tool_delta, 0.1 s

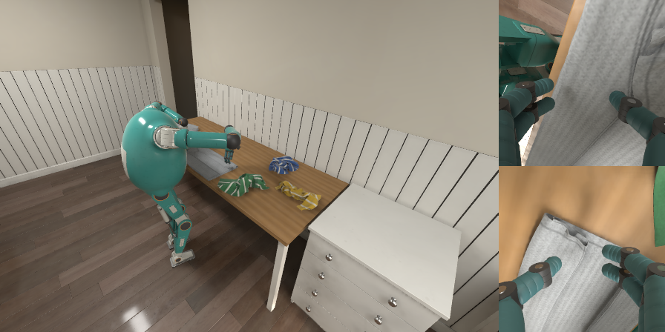R -110 778 1343, 0 100 -1, -29 -1 -96, 44, tips 0 -31 145, 12 30 147, -12 30 147. L -502 812 1509, -4 95 -30, 38 29 88, 60, tips 0 39 145, 12 -38 147, -12 -38 147. Base. Camera 1666, 2 52 85, 100 -5 0

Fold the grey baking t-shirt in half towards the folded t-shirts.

R500500500500500500499t500500500i500499500m500499500 L492492488500500500501t500500500i500500500
